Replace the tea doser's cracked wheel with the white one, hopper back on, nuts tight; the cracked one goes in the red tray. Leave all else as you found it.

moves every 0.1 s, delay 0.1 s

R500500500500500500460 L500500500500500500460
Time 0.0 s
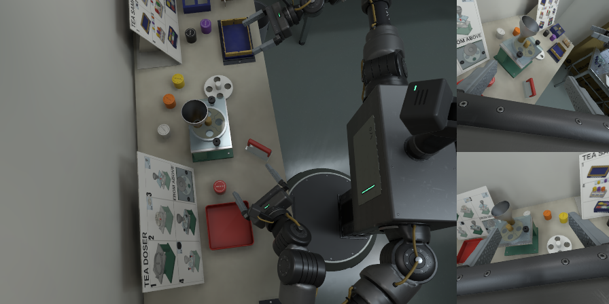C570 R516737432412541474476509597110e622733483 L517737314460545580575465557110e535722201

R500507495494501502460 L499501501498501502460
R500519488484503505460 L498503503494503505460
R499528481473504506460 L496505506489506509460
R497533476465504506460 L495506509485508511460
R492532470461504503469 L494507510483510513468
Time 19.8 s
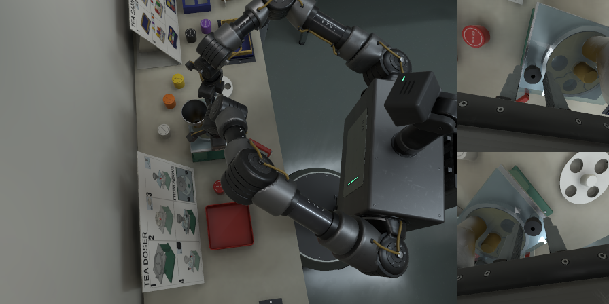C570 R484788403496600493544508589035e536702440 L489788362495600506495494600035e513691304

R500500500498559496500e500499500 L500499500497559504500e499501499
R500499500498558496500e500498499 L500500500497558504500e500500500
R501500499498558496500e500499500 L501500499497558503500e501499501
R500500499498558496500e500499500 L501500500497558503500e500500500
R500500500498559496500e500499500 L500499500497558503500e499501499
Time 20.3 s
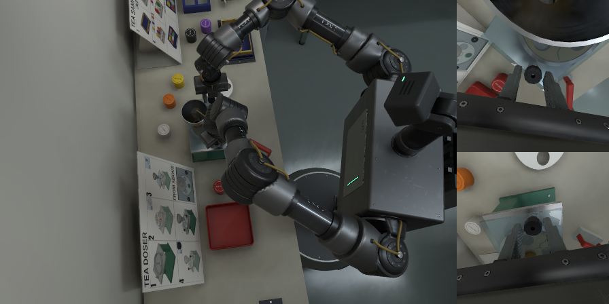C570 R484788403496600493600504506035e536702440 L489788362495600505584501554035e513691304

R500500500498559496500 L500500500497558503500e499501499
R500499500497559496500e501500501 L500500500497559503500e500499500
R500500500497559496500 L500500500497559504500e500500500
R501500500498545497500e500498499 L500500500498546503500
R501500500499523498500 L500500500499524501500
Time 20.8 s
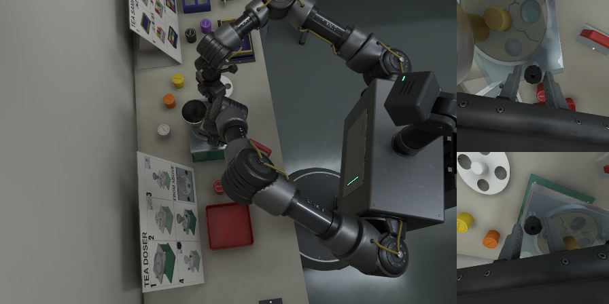C570 R484789403496600493551496414035e536703440 L489788362494600506586508450035e513691304

hold
R500499499500501500500
R500500500
R500500500
R500500500500500500479 L500499500500500500478
hold
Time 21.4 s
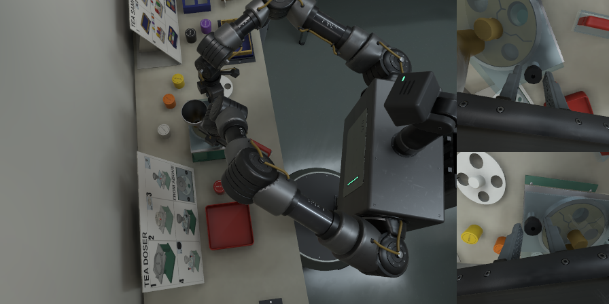C570 R484788403496600493546495411035e536702440 L489788362495600506583507445035e513691304

hold
hold
L500500500
hold
R500500499500496500500 L500500500500496500500
R500500499501476502500 L500500500501476499500
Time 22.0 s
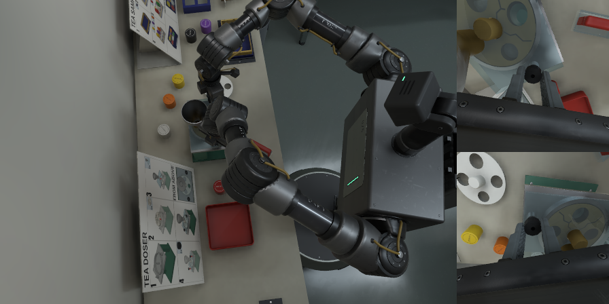C570 R484788403496600493546495411026e536702440 L489788362495600506583507445026e513691304

R500500499502455503500 L500500500503455498500
R500500500502445504500 L500500500504445497500
R500500500502442504500e501487495 L500500500504442497500
R500499500503441505500 L500500500503441497500
R500499500503441505500 L500500500503441497500
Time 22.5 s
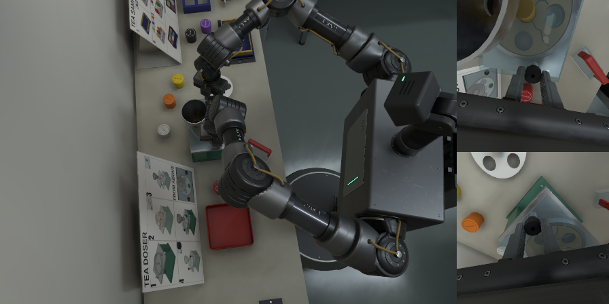C570 R484788403497600492593500464026e536699438 L489788362495600506599505515026e510696302

R500499500503442506500 L500500500504442496500
R500499500502441506500 L500500500504441496500e495513497
R500499500502441506500e502494500 L500500500504441496500e497506497
R500499500502441506500e502501504 L500500500504441496500e499501498
R500499500501442506500 L500500500504441496500e499500497
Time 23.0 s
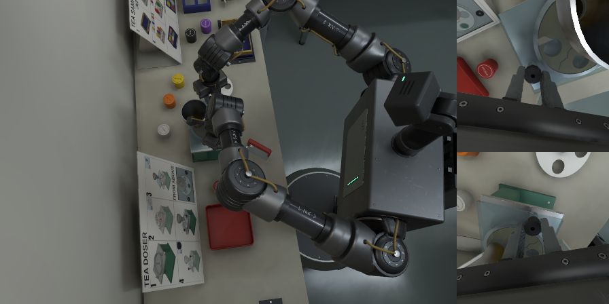C570 R484788403498600494578505563026e536693435 L489788362494600505537498593026e508702302

R500499499501441505500e502500505 L500500500505441497500e499500496
R500499499501441505500 L500500500505441497500e498499496
R500499499501441505500e502502505 L500500500505441497500
R500499499501441505500 L500500500505441497500e497503495
R500499499501442504500e501502503 L500500500505442497500e499498496
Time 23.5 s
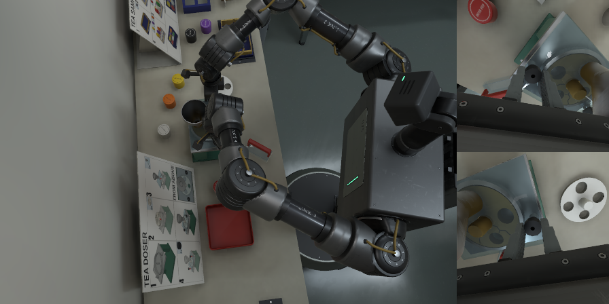C570 R484788403496600494484505599026e536693435 L489788362495600504438493578026e508702302

R500499499502442504500e500503503 L500500500504442498500e499499497
R500499499502441504500 L500500500504441498500e499500498
R500499499502441504500e500499500 L500500500504441497500e499501498
R500499499502442505500e500500501 L500500500504442497500e500501499
R500499499502442505500e500502502 L500500500503442497500e500500500
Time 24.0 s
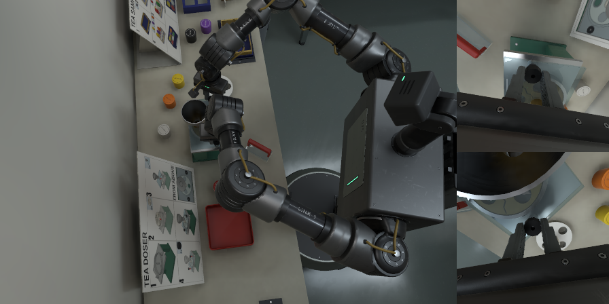C570 R484788403497600493407500536026e537693436 L489788362495600506401495485026e508702301

R500500499503441505500 L500500500503442496500e500501500
R500500499502441506500 L500500500504442496500
R500500499502446506500 L500500500504445497500
R500500499501465504500 L500500500503464497500
R500500499500485502500
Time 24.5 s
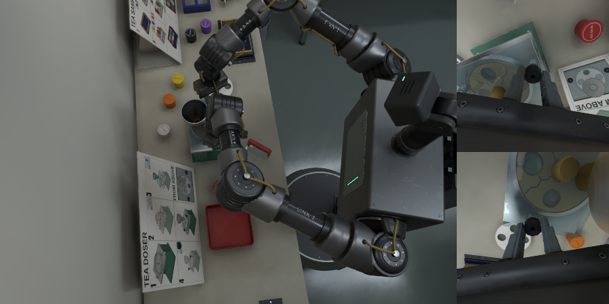C570 R484788403497600494421494439026e536691434 L489788362494600504461502408025e508705301

L500500500502498499500
hold
hold
R500500499499500501510 L500500500502500500510
R500500499499500501509
hold
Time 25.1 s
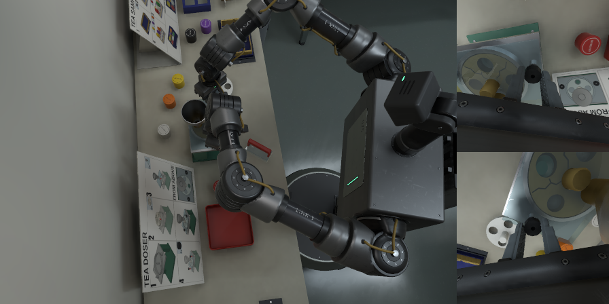C570 R484788403497600494430494429026e536690433 L489788362494600504474503404025e507706301

hold
R500499501499513500500 L500500500500512500500
R500499501498535498500 L500500500498535502500
R500500500498552496500 L500500500497552503500e504485502
R500500500498558496500 L501499500497558503500
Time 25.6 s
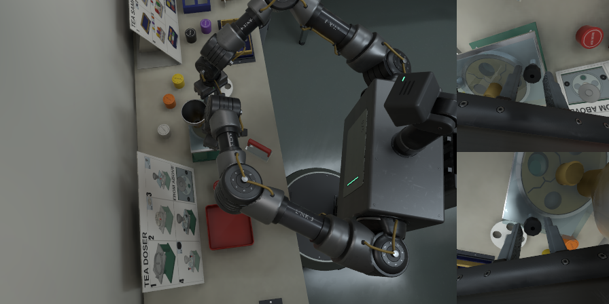C570 R484788403496600493411493454035e537693436 L489788362495600506445502416035e508703301

R500500500498559496500 L500499500497558503500
R500500500498558496500 L501500500497558503500
R500500500498558496500 L500500500497559504500e507483504
R500500500498558496500 L500499500497558504500
R501500500498559496500 L500499499497559503500
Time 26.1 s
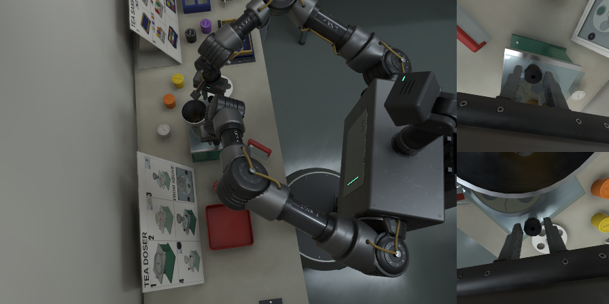C570 R484788403496600493410500544035e536698438 L489788362495600506400495495035e510697302

R500500499498559496500 L501499500497558503500
R500500500498558496500e500504502 L500500500497558503500
R500500500498559496500e500500501 L500500500497559504500e502497501
R501500500498558496500e500500500 L500500500497558503500e499502498
R500500499498558496500e500501500 L500500499497558503500e499501498
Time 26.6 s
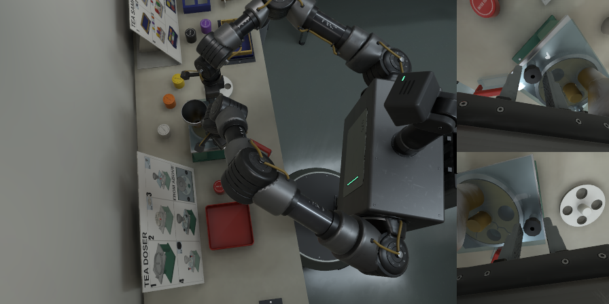C570 R484788403496600493494507600035e536702440 L489788362495600506446492584035e513691304

R500499499498558496500e500499500 L500500500497558503500e501498500
R500500499498559496500e500499500 L500500500497559504500e501498500
R501500500498559496500e500499500 L500500500497559504500e501499500
R500500500498558496500e500499500 L500499500497558503500e500500499
R500499500498558496500 L500499500497558503500e500500500
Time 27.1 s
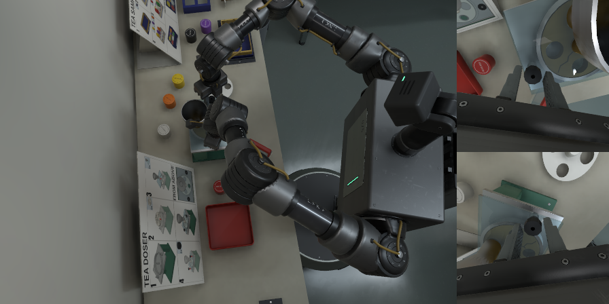C570 R484788403496600493589506545035e536702440 L489788362495600506555498583035e513691304

R500500499498558496500e500500500 L500500500497558503500e500500500
R500500500498559496500 L500500499497559504500e500499500
R500500500498559496500e500497499 L500500500497559504500e500500500
R501500500498559496500 L500500500497558503500e499502499
R501499500498558496500e501498500 L500500500497558503500e499501499
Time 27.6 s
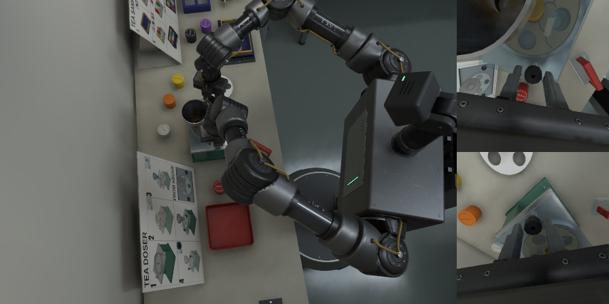C570 R484788403496600493589500455035e536702440 L489788362494600506600505505035e513691304

R500500500498545497500 L500500499498545503500e499501499
R500500500499524498500 L501500500499524501500
L501500500499507500500
R500500500500501500500 L500499500
R500500500
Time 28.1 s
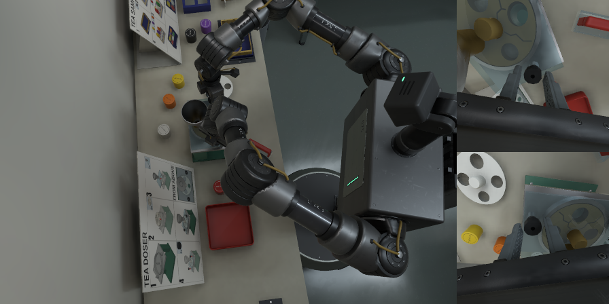C570 R484788403497600493546495411035e536703440 L489788362495600506583507445035e513692304

hold
R500500499500499500479 L500500500500500500478
hold
R500500500500500500500
hold
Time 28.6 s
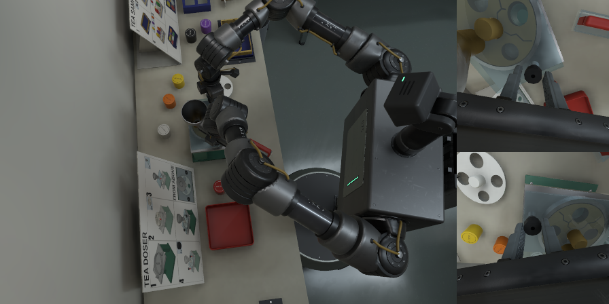C570 R484788403496600493546496411026e536703440 L489788362495600505583507445028e513691304

hold
hold
R501499500500496500500 L500500500501496500500
R501499500501479502500e501493499 L500500500502478499500
R501499500501459503500 L500500500503459498500
R501499500502448503500 L500500500503449498500
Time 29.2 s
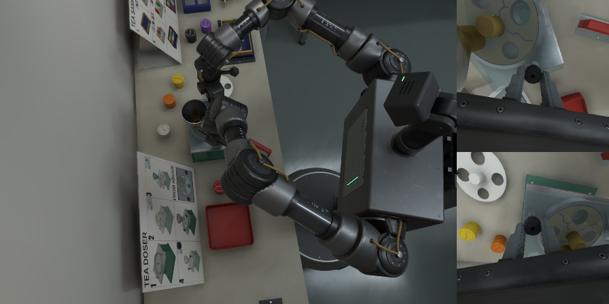C570 R484788403496600493556496417026e536702440 L489788362495600505589507456026e512692304

R501499500503445504500e500487494 L500500500503446497500
R500499500503446505500 L500500500503445497500
R500499500503446505500 L500500500503446497500
R500499500503446505500 L500500500503446497500
R500499500502445505500 L500500500504445497500
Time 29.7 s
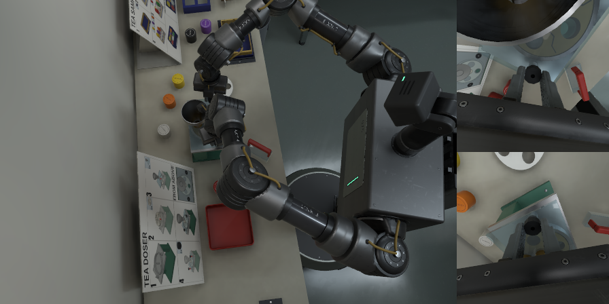C570 R484788402498600493600502496026e536697437 L489788362494600505589503546026e509699302

R500499500502446505500 L500500500504446497500e497506496
R500499500502446506500e502495501 L500500500504447496500e500498498
R499499500501446506500e503500505 L500500500504446496500
R499499500501446505500 L500500500504446497500e499499497
R499499500501446505500e503501506 L500500500504446497500
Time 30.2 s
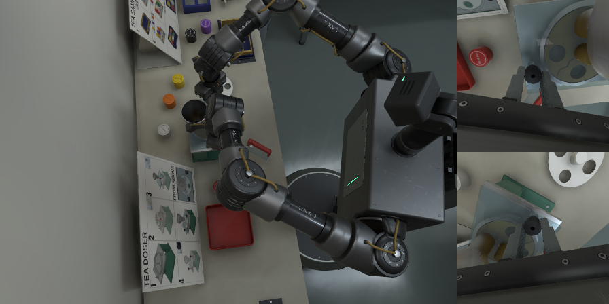C570 R484788403498600494559506581026e536694435 L489788362494600504512496599026e508702302

R499499500500446505500 L500500500505446497500e498500496
R499499500500446505500e503502506 L500500500505446497500e497499494
R499499500501446505500 L500500500505446498500e498499495
R499499499501446505500e502502504 L500500500504446498500e498499496
R499499499501446504500 L500500500504446497500e498501496
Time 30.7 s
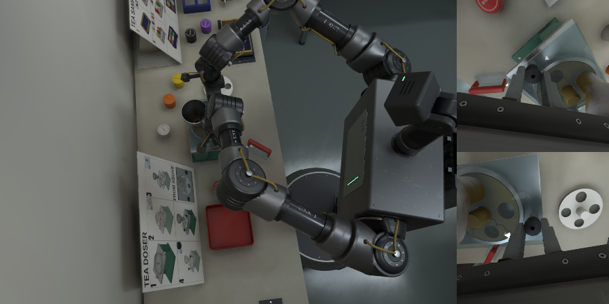C570 R484788403496600494467505594026e536693435 L489788362495600505425493566026e508702302

R499499499502446504500e500502502 L500500500504445497500e499500497
R499499499502446504500 L500500500504446498500e499500498
R499499499502446504500e500501501 L500500500503446498500e500501499
R500499499502446505500 L500500500503446497500e500499499
R500499499502446505500e501501502 L500500500503446497500
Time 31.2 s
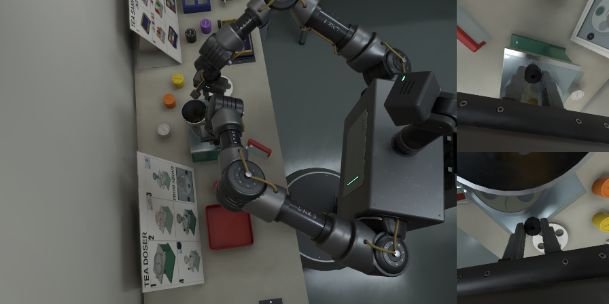C570 R484788403497600493404499526026e536693436 L489788362494600505403496474026e508702301

R500499499502445505500 L500500500504445497500
R500499499502446505500 L500500500504446496500e498504497
R500499499502449506500 L500500500504449496500
R500499499501467504500 L500500500503467498500
R500500499499487502500 L500500500502487499500
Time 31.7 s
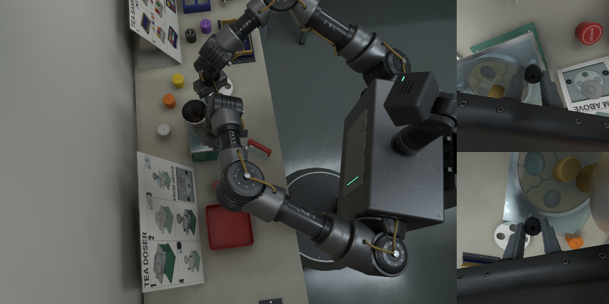C570 R484788403497600494427494432026e536690433 L489788362494600504471502404025e508704302

hold
hold
R500500499499500501510 L500500500502500499510
R500500499499500501509 L500500500502500499509
hold
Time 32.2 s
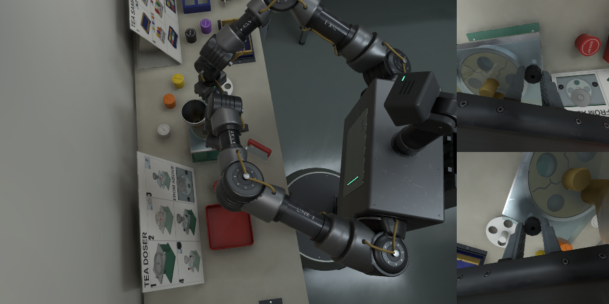C570 R484788403497600494431493428027e536690433 L489788362494600504476503403027e508705301

hold
R500499500500504500500 L500499500500504500500
R500499500499523499500 L500499500499523501500e502491500
R500500500498544497500 L500500500498544503500
R501500500497556496500 L501500500497556503500
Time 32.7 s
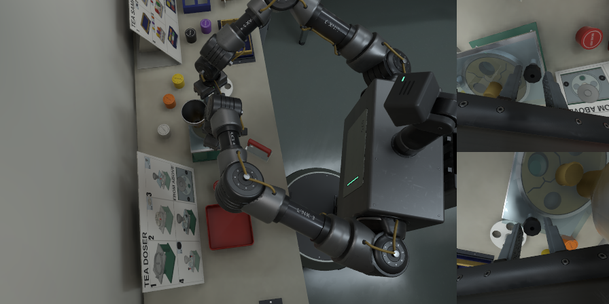C570 R484788402496600493417493445035e537691434 L489788362495600506456503410034e508704301

R500500500498558496500 L501500500497558503500
R500500500498559496500 L500500500497559503500e506484503
R500500500498559496500 L500499500497558504500
R501500500498559496500 L500499499497558504500
R500500500498558496500 L501499500497559503500
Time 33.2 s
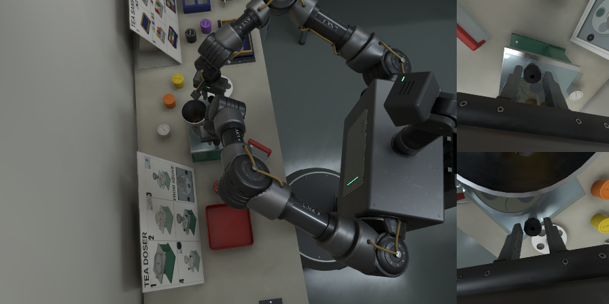C570 R484788403496600493410500544035e536697438 L489788362494600506400495492034e510696302

R500500500498558496500 L500500500497559503500
R500500500498558496500 L500500500497558503500
R500500500498559496500e500501500 L500500500497558504500e502495502
R501500500498559496500 L500499500497559504500e500500500
R500499499498558496500e500496498 L500500499497559503500e499501499
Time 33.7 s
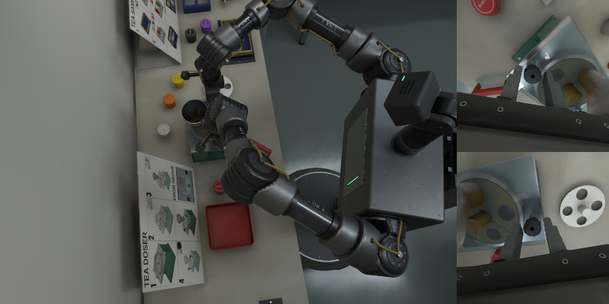C570 R484788403496600493493507600035e536702440 L489788362495600506444492583034e513691304

R500500499498558496500 L500500499497558503500e500500500
R500499500498558496500e500497498 L500500500497558503500e500500500
R501500500498558496500 L500500500497558504500e500500500
R501500500498558496500e500499500 L500499500497558504500e500500500
R500500499498558496500e500500500 L500499500497558503500e500499500
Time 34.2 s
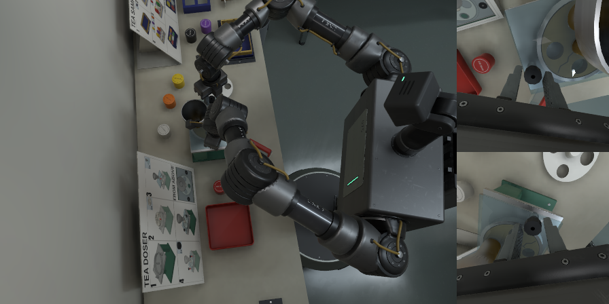C570 R484788403496600493583507556035e536702440 L489788362495600506544497590034e513691304

R500500500498558496500e500498499 L500500500497558503500e500501500
R500500499498559496500e500500500 L500500500497559503500e499501499
R500500500497558496500e500499500 L501500500497558503500e500500500
R500499500497559496500e500500501 L500500500497559504500e500500500
R500499500498559496500e500502501 L501500500497559504500e500500500
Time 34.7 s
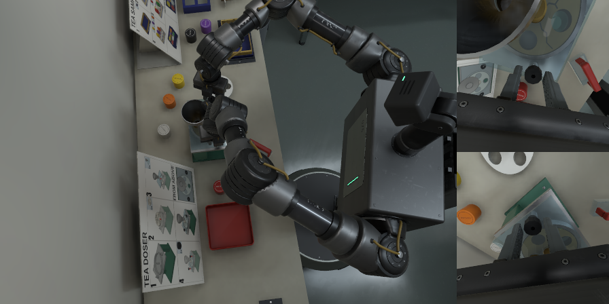C570 R484788403496600493590500457035e536702440 L489788362495600506600505507034e513691304

R500500500498555496500e500500500 L500500499497555503500e500500500
R500500500499536498500 L500500499498535502500
L500500500499514501500
hold
hold
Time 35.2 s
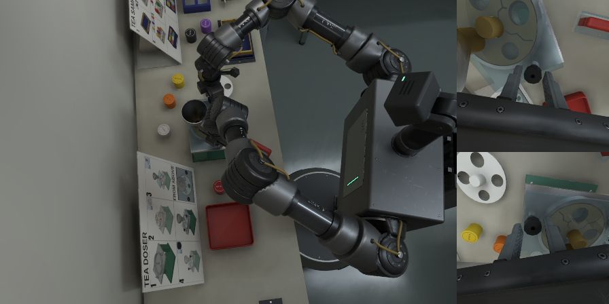C570 R484788403496600493547496412035e536702440 L489788362494600505584508447034e513691304

hold
R500500499500500500479 L500500499500500500479
hold
hold
hold
hold
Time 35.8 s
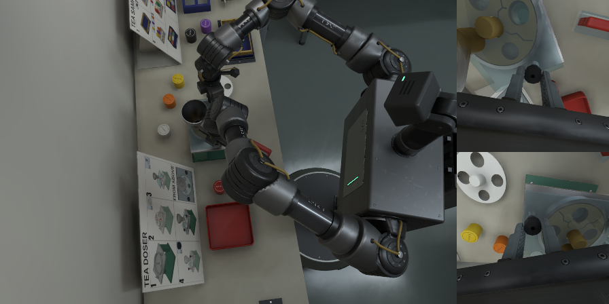C570 R484788403496600493547496412026e536702440 L489788362494600505584508447026e513691304

hold
R501500500500488500500 L500499500501488499500
R501500500501467502500 L500499500502466498500
R501500500502451503500e501488496 L500499500503450497500
R500500500502446504500 L500499500504445497500
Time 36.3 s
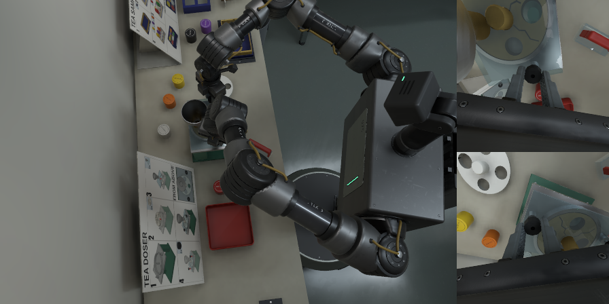C570 R484788403496600493571497430026e536701439 L489788362495600505597506475026e512692304

R500500500503445504500 L500499500504443497500
R500500500503445505500 L500499500503443497500
R500499500503444505500e501488495 L500500500503443497500
R500499500502445505500 L500500500503444497500
R500499500502445506500 L500500500504443497500e497507497
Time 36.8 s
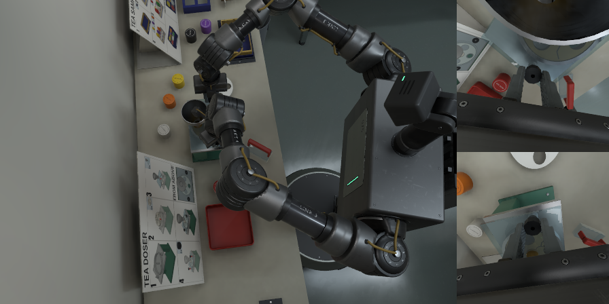C570 R484788403498600493595504530026e536694435 L490788362494600505565500576025e508701302

R500499500502444506500e503495501 L500500500504443496500e498502497
R500499500501444506500e502501505 L500500500504443496500e499501497
R499499500501445505500 L500500500504444496500e499499497
R499499500501445505500e502502505 L499500500505443497500
R499499500501444506500 L499500500505443497500e498500496
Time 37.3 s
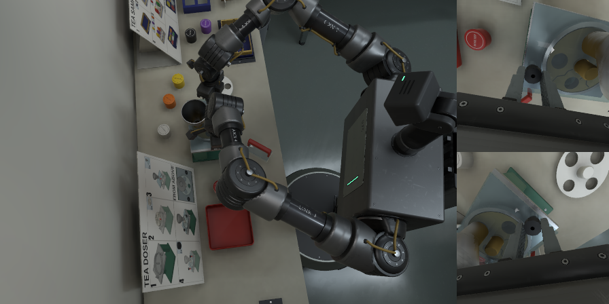C570 R484788403498600494536506593026e536693434 L490788362495600504480495598026e509702302

R499499500500445505500e503502506 L499500500505444497500e498499495
R499499499501445504500e502502505 L500500500504444498500e498500495
R499499499501445504500 L500499500504443498500e498500496
R499499499501444504500e501499502 L500499500504443498500e499498496
R499498499502444505500e501501502 L500498500504443498500e499499497
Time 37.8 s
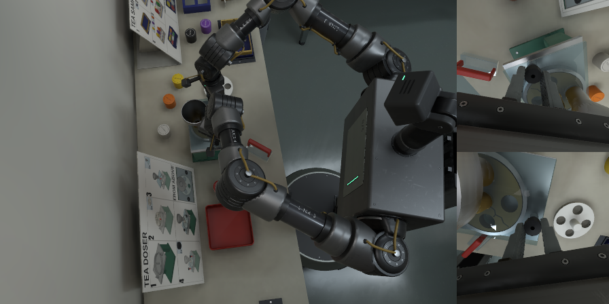C570 R484788403497600493442504581026e536693436 L489788362495600505406494534026e508702302

R499498499502445505500 L500498500504444497500e500497498
R500497499502444505500e501498501 L500498500504443497500e500499498
R500497499502444505500e501500501 L500497499504443497500e499498499
R500497499502445505500e501499501 L500497499503443497500
R500496499502444505500 L500496499503443497500
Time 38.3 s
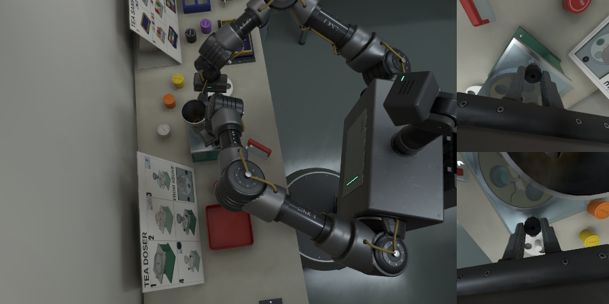C570 R484788403497600493401496486026e537693436 L489788362494600505428499431025e508702301

R500496499502456505500 L500496499503455497500
R500498499501477502500 L501499499502477498500
L500501500
hold
hold
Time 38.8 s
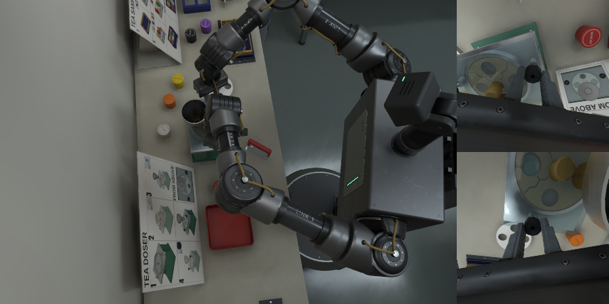C570 R484787403496600493415493448026e537691435 L489787362495600506462503408025e507705300

R500489500500501501500 L501489500500503500500e504484502
R504479501500503500500 L503479498500507500500e505474498
R520478507500507500500 L517478487499516501500e501472484
R538486514500510499500 L532486475499524500500e495480471
R548493519500511499500 L539493469499527500500
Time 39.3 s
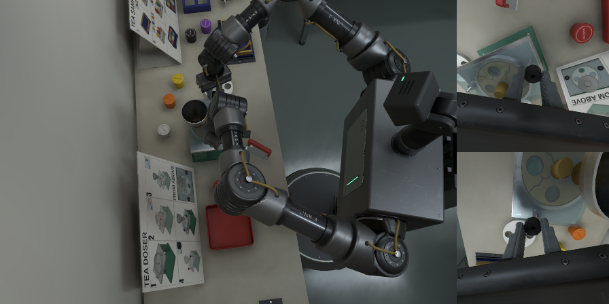C570 R489780405496600493411493454026e540686437 L494780359495600506447502415025e508697298

R550498519500510499500 L541499468499527499500
R549507519500511498500 L539509469499529499500
R544516517500512498500e523518534 L535518472499530499500
R536530514501513498500e513528528 L527531478499531499500
R525541511501513499500 L519541486500530499500
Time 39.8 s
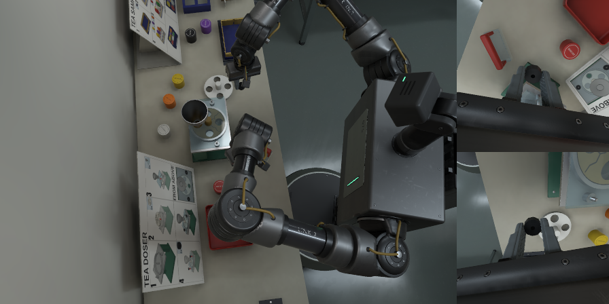C570 R513783414496600494404495473026e555687456 L513784343498600506412501452025e504694283

R513549506500512499500 L509548493500528500500
R505552502500511499500 L503551497500527500500e495532507
R501553500500510499500e488543501 L501552499501526500500e496538506
R501551500500510500500e490544501 L501550500501524500500e497540504
R501545500500508500500 L501544500501521501500
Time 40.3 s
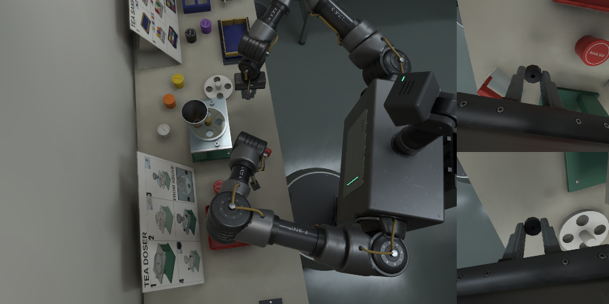C570 R518809416497600496400497493026e553706461 L517809341502600507400502499025e501710284

R500537500501507500500 L501537500501517501500
R500527500 L500526499
R500518500500501501500 L500517499500503500500
L500508499
R501502500
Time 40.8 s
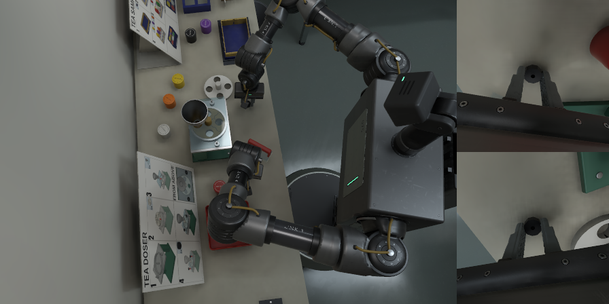C570 R518824416497600496400497501026e550720460 L517824341503600507402502519025e501724285

L500502500
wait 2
R500502500500500499514 L500502500500500500514
hold
R500501500500500500500
R500499500
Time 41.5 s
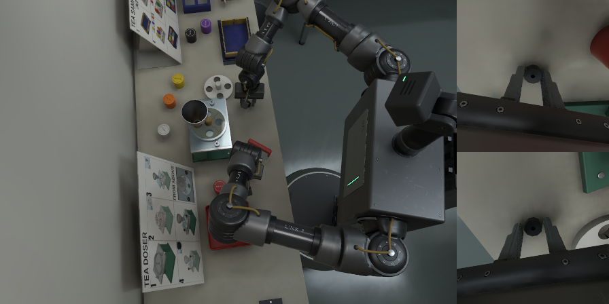C570 R519825416497600496400497501040e550720460 L517825341503600507402501519040e501725285

R500497500 L501491500
R501493500 L501478500501501500500
R500488500 L499465500501509502500
R500484499 L499456500502521505500
R500481499500503501500 L499452501503529508500e503454494
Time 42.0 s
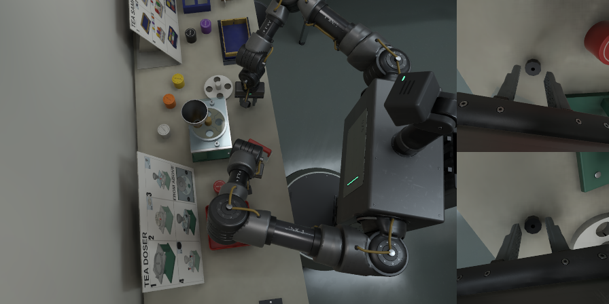C570 R518822416497600496400497501040e550718461 L517815341501600508404499528039e500714284

R500478500499508502500 L499452501503532509500e505452492
R500477500499512503500 L499452501503532509500
R499477500499513503500 L499453502502532509500
R499478500499514503500 L496456503501532510500
R498478500498514504500 L493458505500532510500
